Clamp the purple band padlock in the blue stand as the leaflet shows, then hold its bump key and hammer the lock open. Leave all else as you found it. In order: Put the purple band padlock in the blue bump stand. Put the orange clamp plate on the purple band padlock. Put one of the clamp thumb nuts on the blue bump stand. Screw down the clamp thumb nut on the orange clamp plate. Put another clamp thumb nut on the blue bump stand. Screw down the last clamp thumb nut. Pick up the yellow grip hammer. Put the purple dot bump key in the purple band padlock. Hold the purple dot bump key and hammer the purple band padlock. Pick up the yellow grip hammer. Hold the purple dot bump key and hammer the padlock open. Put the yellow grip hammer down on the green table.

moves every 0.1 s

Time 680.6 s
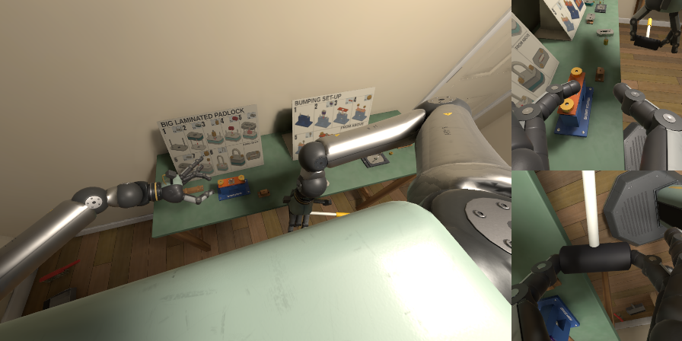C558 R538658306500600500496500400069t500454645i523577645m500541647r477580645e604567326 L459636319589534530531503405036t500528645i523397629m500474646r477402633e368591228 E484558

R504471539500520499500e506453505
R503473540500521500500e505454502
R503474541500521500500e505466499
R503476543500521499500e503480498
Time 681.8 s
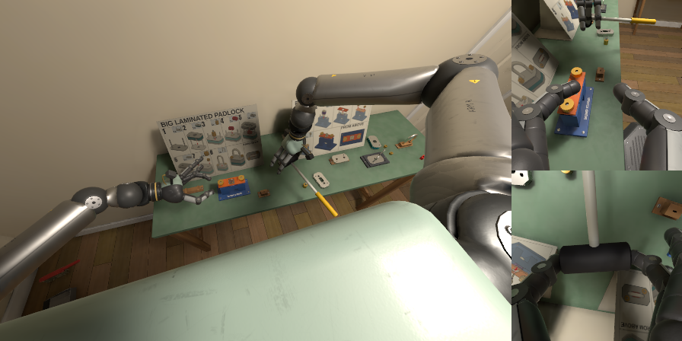C558 R538650359500600500416500445069t500454645i523577645m500541647r477580645e600549330 L459636319589534530531503405036t500528645i523397629m500474646r477402633e368591228 E484558

R498508527500514500500
R499507524500513500500
R499506521501511500500
R499505517501509500500
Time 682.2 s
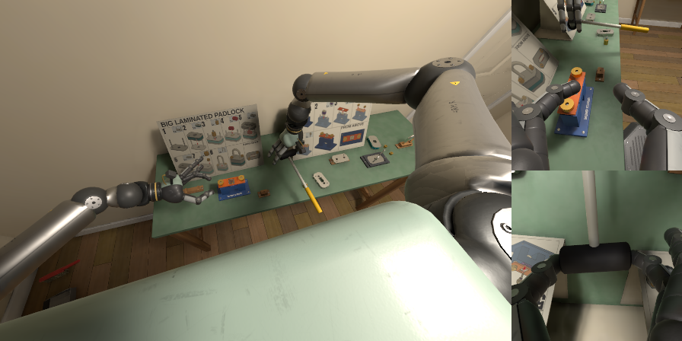C558 R537654370500600500408500461069t500454645i523577645m500541647r477580645e594551333 L459636319589534530531503405036t500528645i523397629m500474646r477402633e368591227 E484558

R499504514500508500500
R499503511500506500500
R500501506
hold
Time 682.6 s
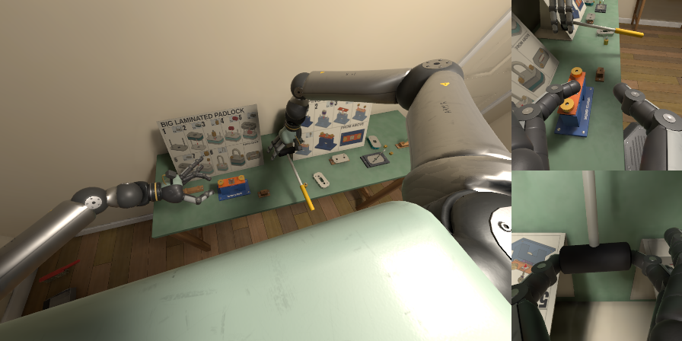C558 R537655374500600500405500468069t500454645i523577645m500541647r477580645e591553334 L459636319589534530531503405036t500528645i523397629m500474646r477402633e368591227 E484558

hold
hold
hold
hold
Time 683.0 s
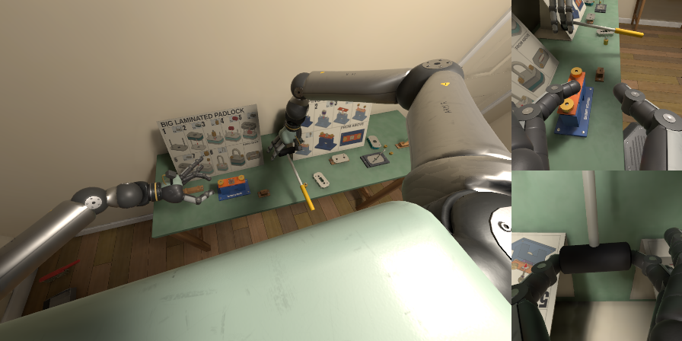C558 R537655374500600500405500468069t500454645i523577645m500541647r477580645e591553334 L459636319589534530531503405036t500528645i523397629m500474646r477402633e368591228 E484558

R500498498
Re496496502
hold
R500499499
